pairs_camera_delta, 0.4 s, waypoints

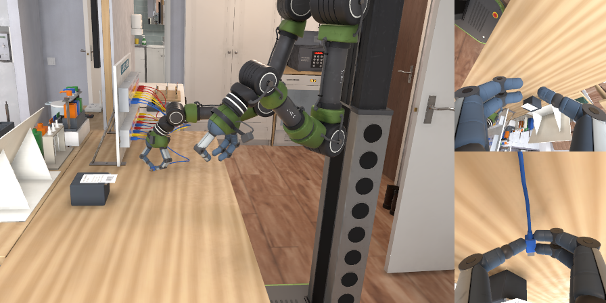R -282 70 1614, -9 99 9, 94 11 -32, 10, tips 0 -14 128, 12 13 130, -12 13 130. L -39 20 1051, -29 81 52, -69 20 -70, 21, tips 0 19 129, 12 -19 130, -12 -18 131. Base. Camera 1429, 5 -95 -31

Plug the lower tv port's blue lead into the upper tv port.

R: position x=+30 y=-81 z=+8 rotation rx=-0.4 ry=+9.9 rz=+3.3 grip=-10 thumb thumb_x=+0 thumb_y=+11 thumb_z=-7 index index_x=+0 index_y=-9 index_z=-5 middle middle_x=+0 middle_y=-9 middle_z=-5 | L: position x=+0 y=+0 z=+0 grip=+1 thumb thumb_x=+0 thumb_y=+0 thumb_z=+0 index index_x=+0 index_y=+0 index_z=+0 middle middle_x=+0 middle_y=+1 middle_z=+0 | base forward=+0 left=+0 turn_left=+0.0
